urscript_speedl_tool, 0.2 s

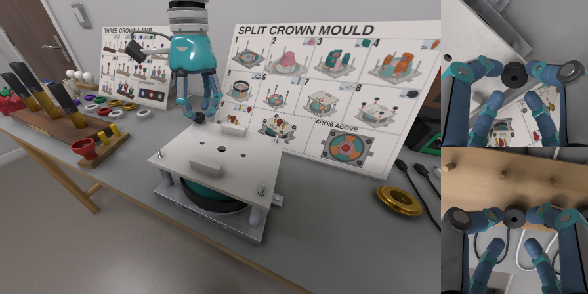R 749 195 -108, 0 100 -1, 54 -1 -84, 35, tips 0 -24 123, 24 0 123, 0 24 123, -24 0 123. L -47 130 295, 1 100 0, -91 1 42, 35, tips 0 24 123, 24 0 123, 0 -24 123, -24 0 123. Base. Head 0 38. Camera 250, 0 62 79, 100 0 0

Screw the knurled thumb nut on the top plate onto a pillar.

speedl(in_tool([0.000, 0.000, 0.000, 0.00, 0.00, 0.00]), a=5) # right
rq_move(183) # right
set_thumb([0.000, 0.000, 0.000]) # right
set_index([0.000, 0.000, 0.000]) # right
set_middle([0.000, 0.000, 0.000]) # right
set_ring([0.000, 0.000, 0.000]) # right
speedl(in_tool([0.002, 0.002, 0.055, 0.00, 0.00, 0.00]), a=5) # left
rq_move(185) # left
set_thumb([0.000, 0.000, 0.000]) # left
set_index([0.000, 0.000, 0.000]) # left
set_middle([0.000, 0.000, 0.000]) # left
set_ring([0.000, 0.000, 0.000]) # left
set_base([0.000, 0.000, 0.00])
set_head([0.00, 0.00])
